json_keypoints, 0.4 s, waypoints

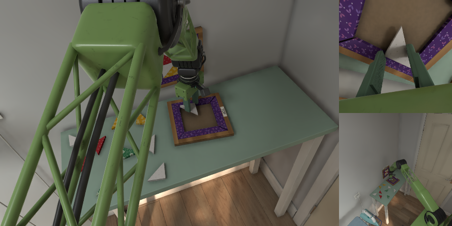R 1026 -209 27, 0 0 -100, -78 63 0, 39. Base. Camera 333 -200 759, 67 8 -74, -2 -99 -12
{"arm": {"points": [1025.2, -209.1, 146.7, 1048.8, -227.6, 26.7, 1002.4, -190.4, 26.6]}, "base": [0.0, 0.0, 0.000]}

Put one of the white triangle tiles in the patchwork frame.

{"arm": {"points": [1025.9, -206.9, 138.3, 1045.8, -222.5, 18.4, 1006.8, -191.2, 18.3]}, "base": [0.2, 0.1, 0.000]}
